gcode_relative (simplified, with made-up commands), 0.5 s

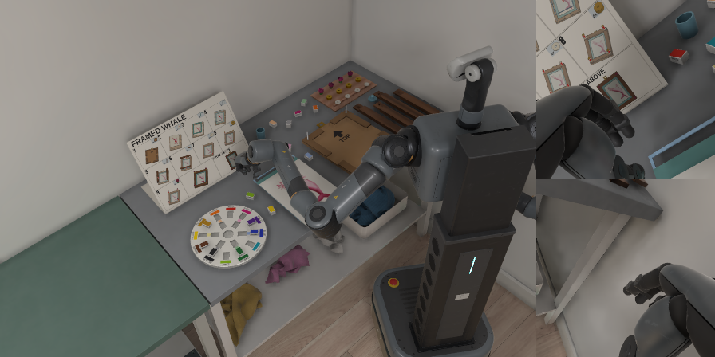R 291 -172 730, 1 1 -100, 92 -39 1, 96, tips 17 -13 122, 29 106 123, 6 107 125, -18 107 121. L 337 655 861, -1 0 -100, -82 -58 1, 31, tips 17 -23 123, 26 -71 124, 6 -70 125, -13 -40 67. Base. Camera -1047 619 2252, 69 -1 -72, -12 -99 -10

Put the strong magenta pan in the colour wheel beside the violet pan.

T2 G91 G1 X95.6 Y-75.0 Z-0.2 A0.4 B-0.1 C-8.5 S31.2
